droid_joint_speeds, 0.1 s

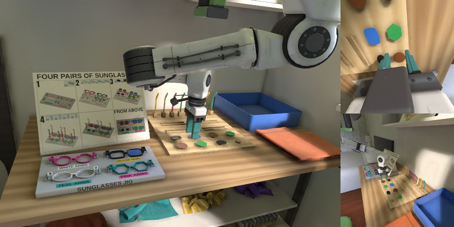R joints -77 76 110 114 -68 -78 41, 665 105 76, 1 0 -100, -99 -13 -1, 43. Torso joints 462. Base. Camera -172 419 508, 90 -23 -37, -21 -97 9

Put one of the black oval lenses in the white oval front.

[0.58, -0.14, -0.08, 0.09, 0.12, -0.18, -0.63, 0.55, -0.006, 0.000, 0.000, 0.00]
